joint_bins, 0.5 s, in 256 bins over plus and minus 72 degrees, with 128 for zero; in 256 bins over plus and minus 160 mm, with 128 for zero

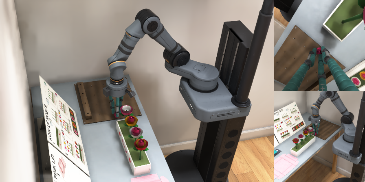R joints 45 -57 31 120 -9 35 9, 485 -45 35, -1 0 -100, 10 100 0, 22. Torso joints 718. Base. Camera 821 1331 1332, -23 -74 -63, -96 27 5

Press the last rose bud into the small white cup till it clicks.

120 133 104 119 116 167 121 34 128 128 128 128
